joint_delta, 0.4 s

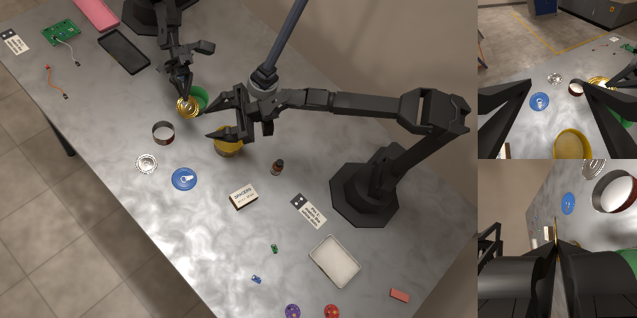R joints 60 -2 127 132 4 128, 284 -62 147, 38 76 -54, -11 -54 -84, 0. L joints 65 -3 115 119 -23 72, 324 65 209, 64 -56 -53, -66 -75 0, 66. Camera 711 381 1028, -40 -22 -89, -68 72 13

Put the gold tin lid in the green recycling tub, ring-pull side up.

R590455493680275436500 L500500500500500500499
